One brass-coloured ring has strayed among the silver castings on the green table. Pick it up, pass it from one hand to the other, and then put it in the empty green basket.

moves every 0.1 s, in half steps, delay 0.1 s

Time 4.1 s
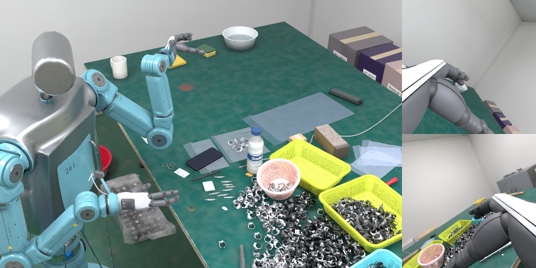C535 R468756544565525572576478439096t515488623i521606624m504606625e362795512 L493701681589517542540513409096t515512623i521394624m504394625e460770638

hold
Rm500498500
Ri498500500m500481499
Ri496500500m500456485
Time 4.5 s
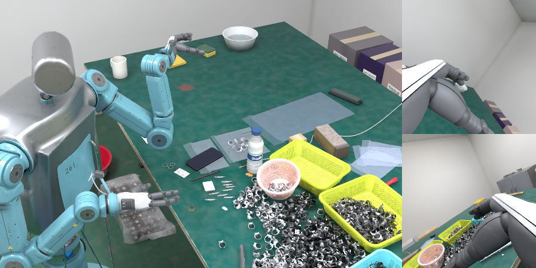C535 R468756544565525572576478439096t515488623i521606624m504604625e362795512 L493701681589517542540513409096t515512623i521394624m504394625e460770638

Ri495500500m501446462 L500500500
Rm502460457
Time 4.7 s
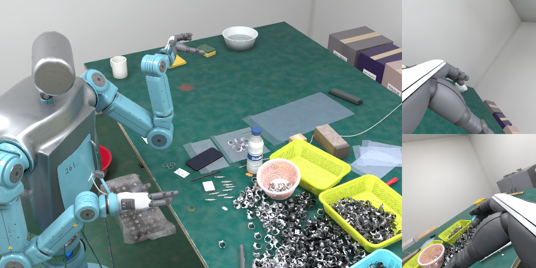C535 R468756544565525572576478439085t515488623i518605624m504571617e362795512 L493701681589517542540513409096t515512623i521394624m504394625e460770638

Ri498500500m502483470
Rm501496488
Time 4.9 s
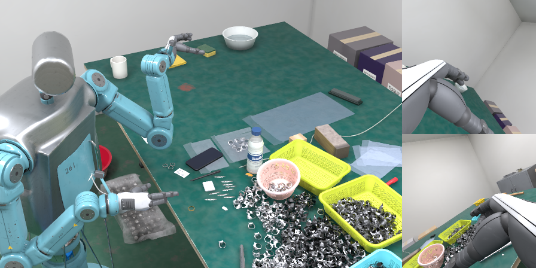C535 R468756544565525572576478439072t515488623i516604624m505545585e362795512 L493701681589517542540513409096t515512623i521394624m504394625e460770638

Rm500499494
Rm500500495
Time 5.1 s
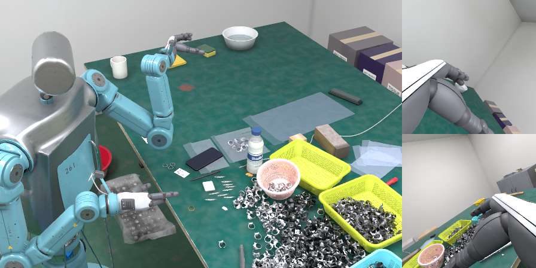C535 R468756544565525572576478439072t515488623i516605624m506544579e362795512 L493701681589517542540513409096t515512623i521394624m504394625e460770638

Lm500502500
Li498500500m500519499
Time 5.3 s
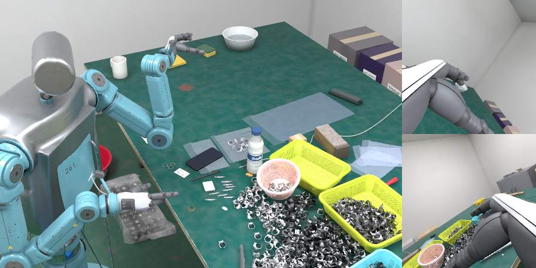C535 R468756544565525572576478439072t515488623i516605624m506544575e362795512 L493701681589517542540513409096t515512623i521394624m504394625e460770638

Li496500500m500544485
Li495500500m501554462
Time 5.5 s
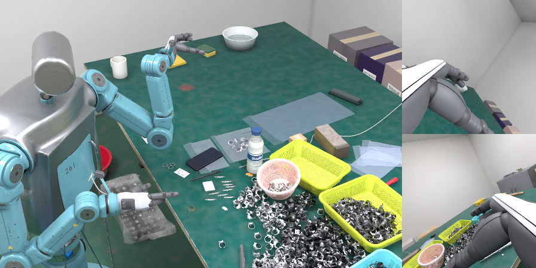C535 R468756544565525572576478439072t515488623i516605624m506544574e362795512 L493701681589517542540513409096t515512623i520394624m504407625e460770638

Lm502540457
Li498500500m502517470
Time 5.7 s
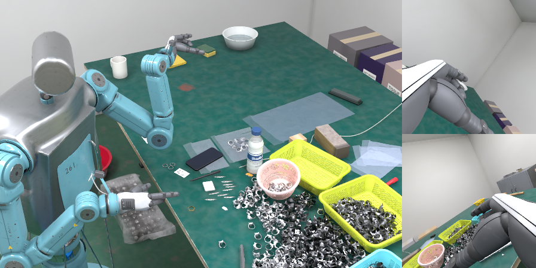C535 R468756544565525572576478439072t515488623i516605624m506544574e362795512 L493701681589517542540513409073t515512623i516396624m505452591e460770638

Lm501504488
Lm500501494
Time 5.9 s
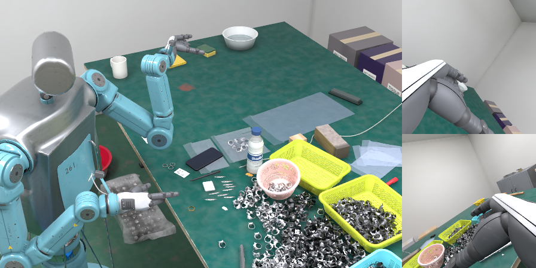C535 R468756544565525572576478439072t515488623i516605624m506544574e362795512 L493701681589517542540513409071t515512623i516395624m506456580e460770638

Li500501500m500500495
R503508508494496499500t500506501i500495501 L517510492500506504500t500494501i500506501
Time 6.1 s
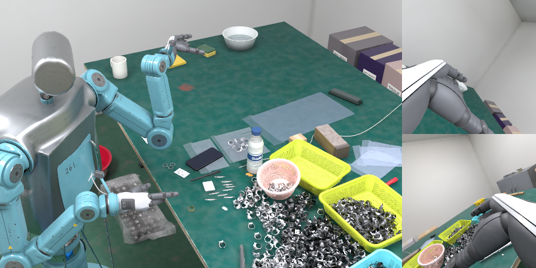C535 R468756544565525572576478439072t515488623i516605624m506544574e362795512 L493701681589517542540513409072t515512623i516395624m506457577e460770638

R507522521484492498500t500511501i500489501 L542528483503516512500t500489501i500511501
R510532535476488499500t500512501i500488501 L566548464506532517500t500488501i500514498e470532500
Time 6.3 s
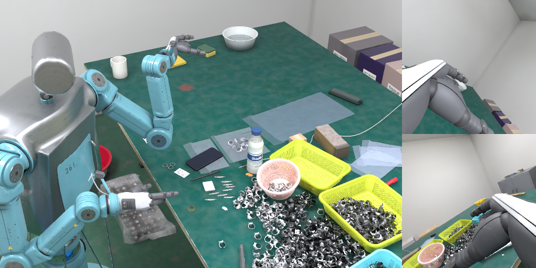C535 R468757545564527572577475441066t515491624i516602625m506544574e362794511 L495703680590519539537514408066t515508624i516399625m506457574e460770638

R511534541472486499500t500510499i500487495 L576564446506546519500t500489499i499514492e458542519
R514534545468484498500t500510493i500487487 L574574432506554519500t500489493i500513485e449546530
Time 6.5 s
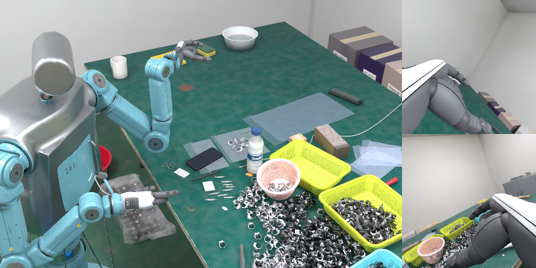C535 R469761549560533572580470447054t515500624i516593625m506544574e363794510 L502708676593524528524518405052t515500624i516410624m506457574e457773638

R514538549465484496500t500512485i500487483 L567580425506558519500t500487485i501511486e442546523
R515540553465484496500t501511484i501490488 L556582418508560519500t500490484i501510491e439544516
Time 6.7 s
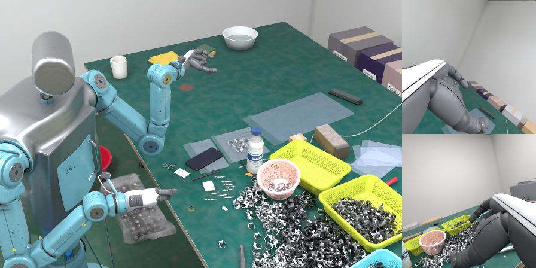C535 R471765554557541571582463456041t515507620i516582616m506544574e365794507 L510716668595531511504522402039t516492621i515420613m506457574e452778641

R515538555466482498500t501509489i501492495 L544584414508560519500t500492489i500503497e439538528
R515538555464482498500t500505495i500498499 L529582412508560517500t500496495i500503499e438534534
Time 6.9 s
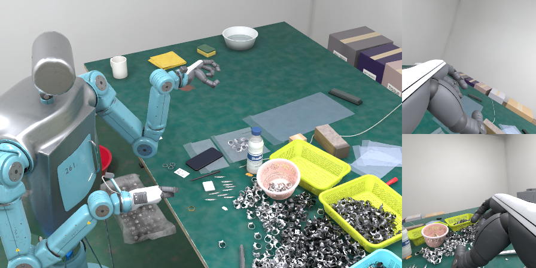C535 R472769560553549569584457466030t516514609i516576608m506544574e368793506 L516725658593537492482524405029t516485609i516425608m506457574e445783642

R517538554464482498500t500503498i500497500 L517582411506562515500t500497499i500503500e438530534
R515540555466482498500t500502500i500499500 L505582411506562515500t501498500i500501500e437526532
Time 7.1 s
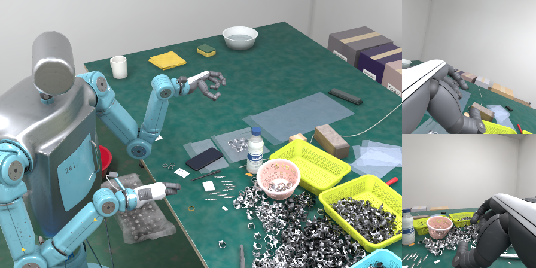C535 R474773565549558565585453477026t516518607i516574608m506544574e373792505 L518734649586543474461525412026t516482607i516426608m506457574e439786646

R515540555466482498500t500503500i501496499m500500499 L495584414508562515500t501496499i501503499m500500499
R515542553465482496500t500502500i500499500m500500501 L488586419510562515500t501498500i500501500m500500501e440512556
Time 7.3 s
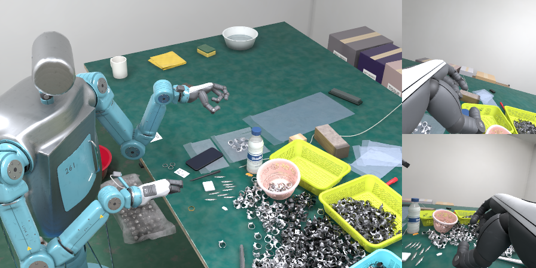C535 R475778571546566560586450489024t516519607i517572608m506544574e378791505 L518743639576548457441524423024t516481607i517427608m506457574e433789649

R515542553465482496500i500498499m500499500 L480588424508562517500t500499500i500502500m500499500e446502569
R512546551464484498500t500504499i500496499m500500498 L471594431506562519500t500496499i501505499m500500498e446496569
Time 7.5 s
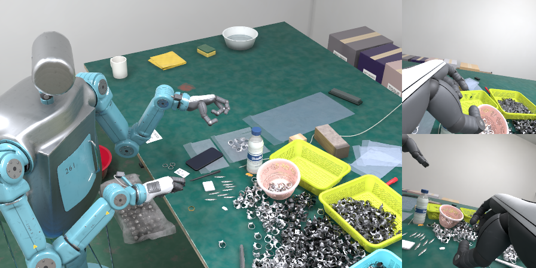C535 R477783576543572554586448501021t516521606i517571607m506543574e383790506 L516752630563554444425523438022t517479606i517429607m506457574e426791654

R512548549464484498500t500501500i500500501m500500499 L463598442506560519500t500499500i500501500m500500499e448492567
R512552547466482498500i500502501m500500501 L455606461505558522500i499498500m500500501
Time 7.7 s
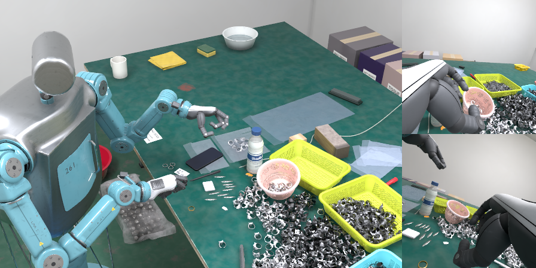C535 R478788581541579546585449513019t516522606i517569607m506543573e387789507 L512762623546559434412519456019t516477606i517432607m506456573e421790661

R512554545466482498500 L451616482503556524500i499497501
R511552539468484498500 L450620506503556524500m500500501
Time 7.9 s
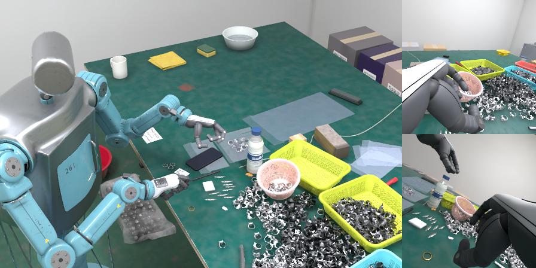C535 R479794586539584539583450524020t516522606i517571608m506543574e392787509 L507774619527563428404512475020t517478606i517430607m506456574e416789668

R508548531471486497500 L449620528502554520500
R507542525476488499500 L456602538500546514500e474470554
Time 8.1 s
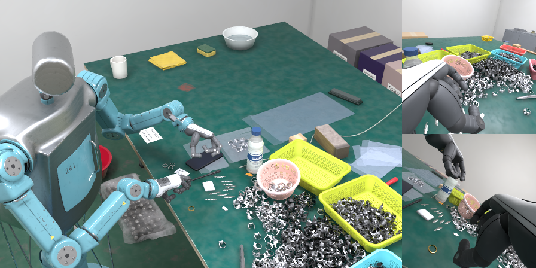C535 R480799589537587531581453535020t516522606i517571608m506543575e396786511 L501786620507566425400504495021t517478607i517429608m506456574e411786676

R505540522480490498500 L466576536497536506500
R504528514486492498500 L479544525496524500500
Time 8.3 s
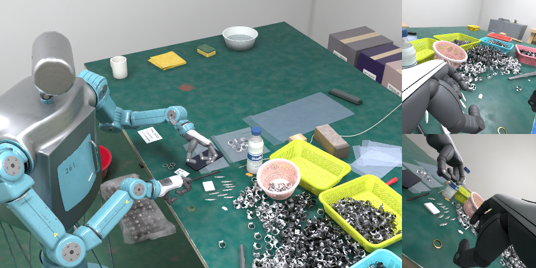C535 R481804592537590525579456542020t516522606i517571608m506543575e399785512 L496796624493565425400500510021t517478607i517429608m506456574e408782682

R501514506 L491520511
hold
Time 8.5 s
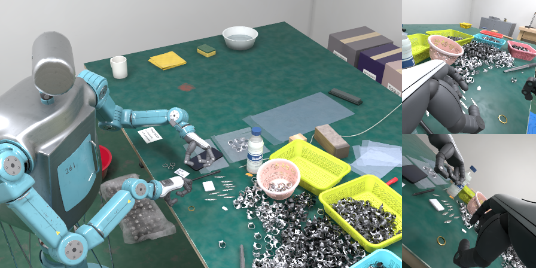C535 R481806593537590521578457546020t516522606i517571608m506543575e400785514 L494800626488564424401501517021t517478607i517429608m506456574e407781684

hold
L500498500
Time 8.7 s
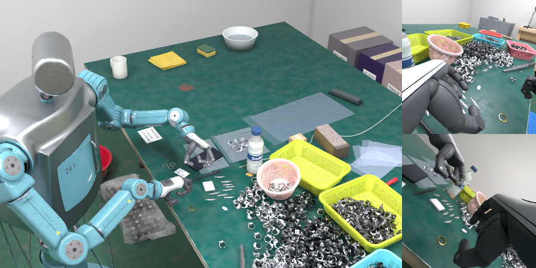C535 R481806593537590522578457546020t516522606i517571608m506543575e400784514 L494801626487564425401500517021t517478607i517429608m506456574e407781684

R502504502499500504500
R511520511490500515500
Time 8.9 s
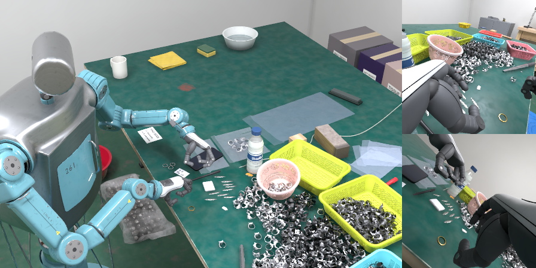C535 R481807593537591522578458546020t516522606i517571608m506543575e400784514 L494800626487564425401500517021t517478607i517429608m506456574e407781684

R521536520483500528500e555466534
R528544527480500535500e573448537
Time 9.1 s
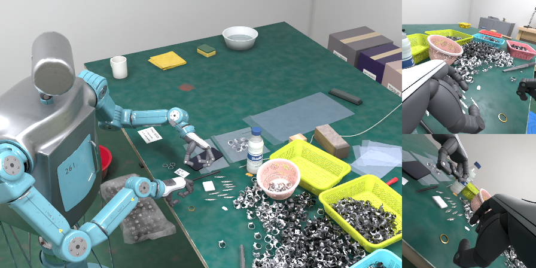C535 R482809594530594518581465548020t516522606i517571608m506543575e402783515 L494800626487564425401500517021t517478607i517429608m506456574e407781684

R527546525480500535500e582434540
R525548523480500535500e576430547
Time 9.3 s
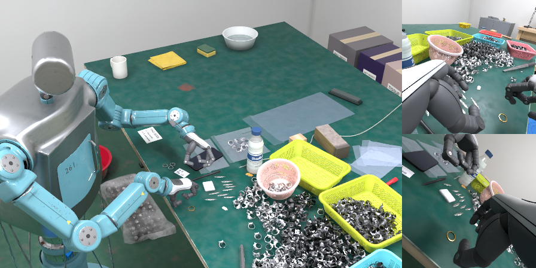C535 R485814597518598511584479550020t516522606i517571608m506543575e410778519 L494800626487564425401500517021t517478607i517429608m506456574e407781684

R522546517482500532500e561432555
R516542512488500520500e538452544
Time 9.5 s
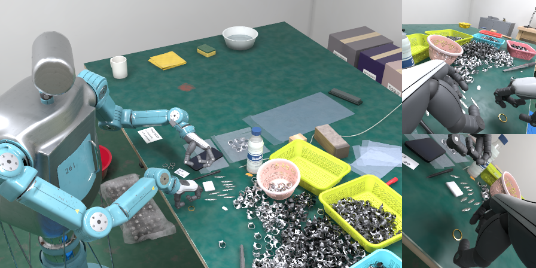C535 R487820599506600504586493551020t516522606i517571608m506543575e418771524 L494800626487564425401500517021t517478607i517429608m506456574e407781684

R509536505495500507500e517476526
R504530501e505494511
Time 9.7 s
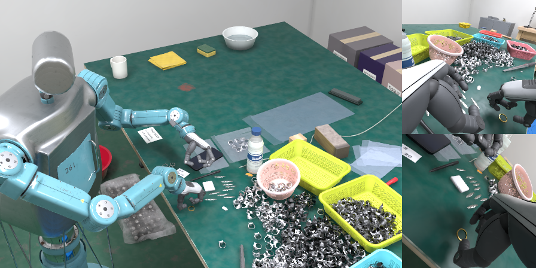C535 R488824600500600500586500551020t516522606i517571608m506543575e422765529 L494800627487564425401500517021t517478607i517429608m506456574e407781684

R502520500
L500500500
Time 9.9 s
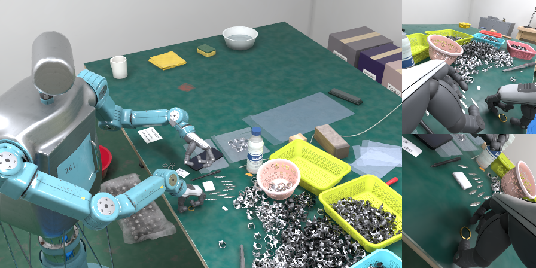C535 R488827600500600500586500551020t516522606i517571608m506543575e423764531 L494800626487564425401500517021t517478607i517429608m506456574e407781684

hold
hold
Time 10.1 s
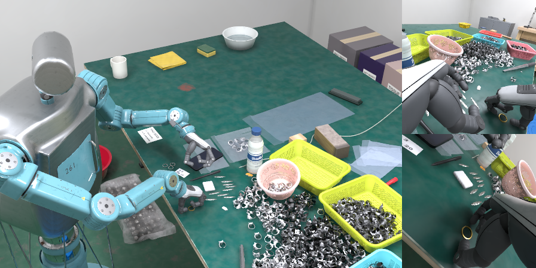C535 R488827600500600500586500551020t516522606i517571608m506543575e423765531 L494800626487564425401500517021t517478607i517429608m506456574e407781684

hold
Rt501503500i500497500
Rt501505500i500495500
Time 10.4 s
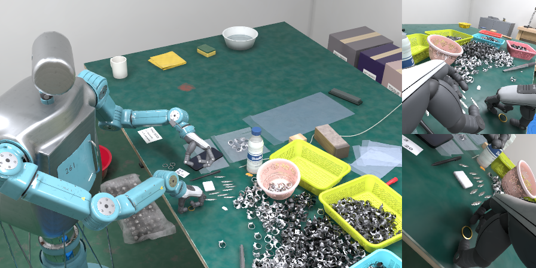C535 R488827600500600500586500551020t516522606i517571608m506543575e423765531 L494800626487564425401500517021t517478607i517429608m506456574e407781684

Ri501495500
Ri501495500
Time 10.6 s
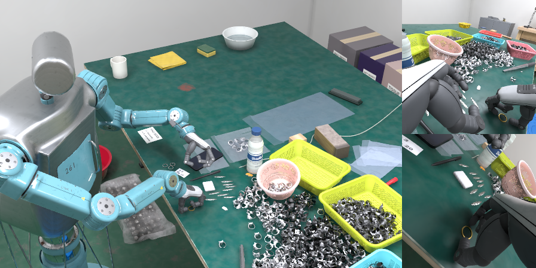C535 R488827600500600500586500551015t517525606i517568608m506543575e423765531 L494800626487564425401500517021t517478607i517429608m506456574e407781684

Rt500502500i500495500
Rt500502500i500495500
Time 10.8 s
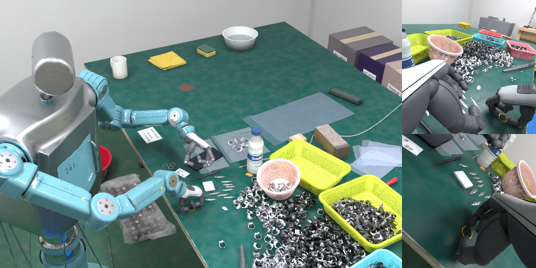C535 R488827600500600500586500551012t517527606i518565608m506543575e423765531 L494800626487564425401500517021t517478607i517429608m506456574e407781684

Rt500503500i500495500
Rt501503500i501495500
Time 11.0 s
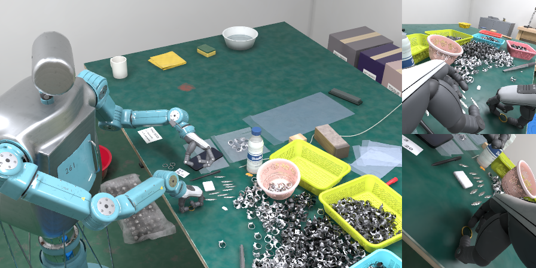C535 R488827600500600500586500551009t517528607i518562608m506543575e423765531 L494800626487564425401500517021t517478607i517429608m506456574e407781684

Rt500500499i500499499
Rt500502498i500497497m500500498
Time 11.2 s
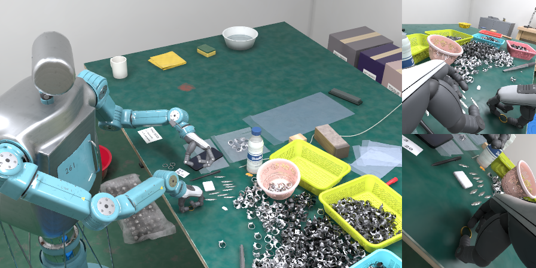C535 R488827600500600500586500551009t517528607i518561609m506543575e423765531 L494800626487564425401500517021t517478607i517429608m506456574e407781684

Rt500503498i501497497m500500497
Ri501496498m500500497
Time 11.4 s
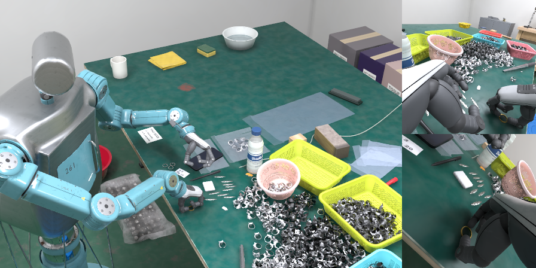C535 R488827600500600500586500551009t517529606i518562608m506543573e423765531 L494800626487564425401500517021t517478607i517429608m506456574e407781684

Rt500503499m500500497
Rm500500497
